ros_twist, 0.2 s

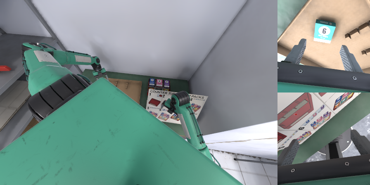R 423 23 1010, 0 0 -100, 0 -100 0, 110. L 322 677 934, -14 -32 -94, 93 -37 -1, 72. Base. Camera 106 47 1658, 40 33 -85, 64 -77 0

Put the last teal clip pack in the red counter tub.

right_twist: {linear: {x: 0.000, y: 0.000, z: 0.000}, angular: {x: 0.00, y: 0.00, z: 0.00}}
right_gripper: {position: 0.110}
left_twist: {linear: {x: 0.009, y: 0.028, z: -0.192}, angular: {x: 0.00, y: 0.00, z: 0.00}}
left_gripper: {position: 0.072}
cmd_vel: {linear: {x: 0.000, y: 0.000}, angular: {z: 0.00}}
